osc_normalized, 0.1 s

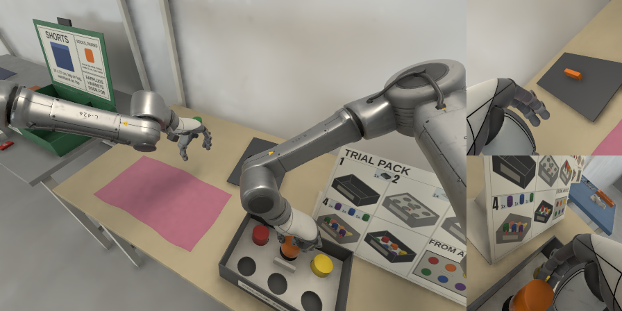R 392 -170 105, -1 0 -100, -25 -97 1, 40, tips 14 21 134, 26 78 136, 7 77 136, -11 47 60. L 672 109 176, 0 0 -100, -71 71 0, 68, tips 12 -9 134, 26 -93 136, 6 -93 136, -11 -43 72. Base. Head -1 44. Camera 139 -1 669, 72 -2 -69, -2 -100 0

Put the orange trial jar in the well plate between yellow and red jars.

[0.001, 0.001, -0.037, 0.013, -0.012, -0.014, 0.52, 0.000, 0.000, 0.000, 0.000, 0.000, 0.000, 0.000, 0.000, 0.000, 0.000, 0.000, 0.000, 0.000, 0.000, 0.000, 0.000, 0.000, 0.000, -0.31, 0.000, 0.000, 0.000, 0.000, 0.000, 0.000, 0.000, 0.000, 0.000, 0.000, 0.000, 0.000, 0.000, 0.000, 0.000, 0.000, 0.000]
